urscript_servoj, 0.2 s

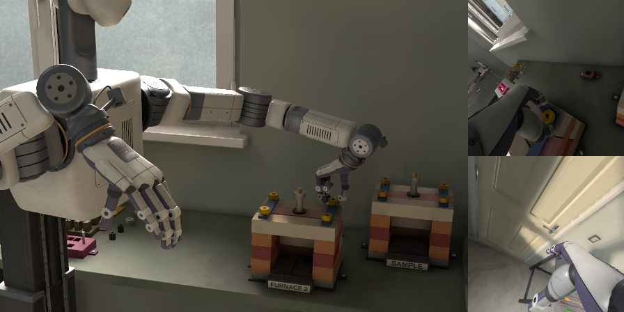R joints 99 89 -65 125 -92 88 -145, 421 -381 491, 0 0 -100, 100 0 0, 96, tips 15 -12 123, 21 106 124, 4 106 125, -13 107 122, -28 104 102. L joints 65 65 -73 70 70 -115 159, 443 578 205, 0 0 -100, 92 -38 0, 29, tips 15 -25 125, 24 -69 125, 7 -69 125, -10 -40 66, -22 -39 59. Torso joints 820. Base. Camera 929 -1181 896, -39 87 -30, 91 41 0
servoj([1.7305, 1.5570, -1.1325, 2.1759, -1.6030, 1.5359, -2.5225]) # right
rq_move(0) # right
set_thumb([0.015, -0.012, 0.123]) # right
set_index([0.021, 0.106, 0.124]) # right
set_middle([0.004, 0.106, 0.125]) # right
set_ring([-0.013, 0.107, 0.122]) # right
set_little([-0.028, 0.104, 0.102]) # right
servoj([1.1270, 1.1361, -1.2764, 1.2159, 1.2230, -2.0148, 2.7801]) # left
rq_move(179) # left
set_thumb([0.015, -0.025, 0.125]) # left
set_index([0.024, -0.069, 0.125]) # left
set_middle([0.007, -0.069, 0.125]) # left
set_ring([-0.010, -0.040, 0.066]) # left
set_little([-0.022, -0.039, 0.059]) # left
set_torso([0.820])
set_base([0.000, 0.000, 0.0000])

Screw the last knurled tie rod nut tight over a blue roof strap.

servoj([1.7309, 1.5560, -1.1322, 2.1735, -1.6023, 1.5371, -2.5236]) # right
servoj([1.1678, 1.1275, -1.3297, 1.1807, 1.2697, -2.0094, 2.8236]) # left
set_thumb([0.015, -0.025, 0.124]) # left
set_index([0.024, -0.068, 0.125]) # left
set_ring([-0.010, -0.041, 0.066]) # left
set_little([-0.021, -0.039, 0.059]) # left
set_torso([0.819])
set_base([0.000, 0.000, 0.0002])
